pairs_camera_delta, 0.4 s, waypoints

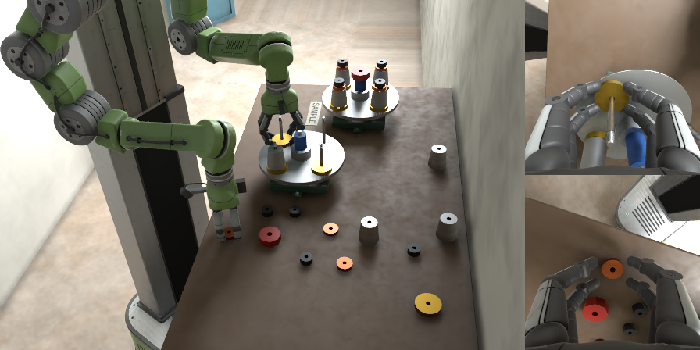R -79 123 1355, 8 78 62, -13 -61 78, 40, tips 18 -28 146, 18 28 146, -18 28 146, -18 -28 146. L 52 -98 1525, 9 77 63, 99 -14 3, 30, tips 19 21 146, 18 -24 146, -18 -25 146, -18 22 146. Base. Camera 960, -8 -78 -63

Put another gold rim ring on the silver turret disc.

R: position x=+1 y=+8 z=+7 grip=-14 thumb thumb_x=+0 thumb_y=+7 thumb_z=+0 index index_x=+0 index_y=-7 index_z=+0 middle middle_x=+0 middle_y=-6 middle_z=+0 ring ring_x=+0 ring_y=+7 ring_z=+0 | L: position x=+0 y=-2 z=-1 rotation rx=+0.0 ry=-0.4 rz=-0.3 grip=+6 thumb thumb_x=+0 thumb_y=+3 thumb_z=+0 index index_x=+0 index_y=-3 index_z=+0 middle middle_x=+0 middle_y=-3 middle_z=+0 ring ring_x=+0 ring_y=+3 ring_z=+0 | base forward=+0 left=+0 turn_left=+0.0
